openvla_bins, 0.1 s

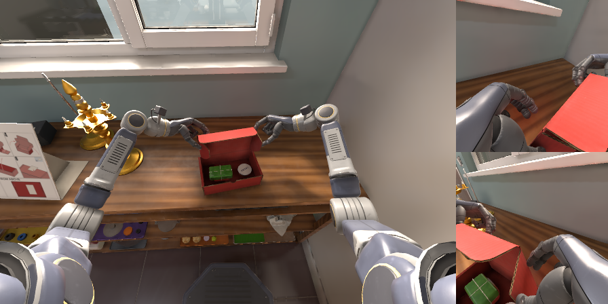R 122 -56 658, -67 68 31, -50 -71 49, 44, tips 15 16 124, 22 73 125, 6 75 125, -10 40 66, -21 39 60. L -95 -48 646, 72 61 34, -33 72 -61, 48, tips 10 -12 124, 23 -75 125, 6 -75 126, -10 -40 66, -21 -39 59. Base. Head 0 50. Camera 632, 0 -64 -77

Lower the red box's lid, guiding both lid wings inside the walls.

128 129 128 129 128 128 106 128 129 128 128 127 129 128 127 128 128 128 128 128 128 128 130 132 126 138 127 129 105 129 127 128 128 128 128 128 128 128 128 128 128 128 128 128 128 128 128 128 128
